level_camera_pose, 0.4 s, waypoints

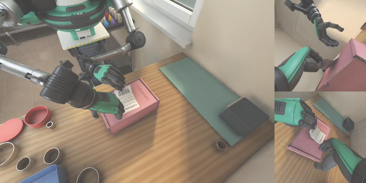R -118 416 204, -21 97 -9, 87 23 43, 50, tips 15 14 124, 21 79 125, 4 79 125, -12 80 122, -27 82 109. L -77 422 326, 80 51 -31, -29 78 56, 0, tips 15 -44 124, 21 -54 125, 4 -53 125, -13 -48 121, -28 -51 110. Base. Camera 1397, 0 81 59, 100 0 0
R470604301479597491587523543050t500500500i500500500m500500500r500500500l500500500 L481605331580551469471578556000t500500500i500500500m500500500r500500500l500500500 B500500500

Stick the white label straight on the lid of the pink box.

R473604302480597490588523543050 L480611333t500489496i499510496m500503498
